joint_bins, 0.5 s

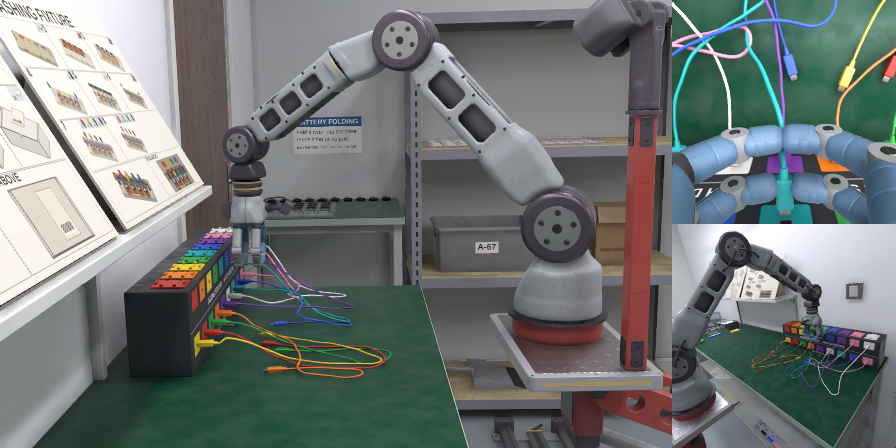R joints 18 35 91 0 54 -107, 861 -185 122, 0 0 -100, 2 100 0, 0, tips 18 -7 130, 18 5 130, -18 12 129, -18 -12 130. Torso joints 403. Base. Camera 656 1373 476, 2 -99 -17, -100 -1 -2

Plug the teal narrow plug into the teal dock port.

126 138 113 128 133 130 0 128 128 128 128 128 128 128 128 128 128 128 128 128 128 128 128
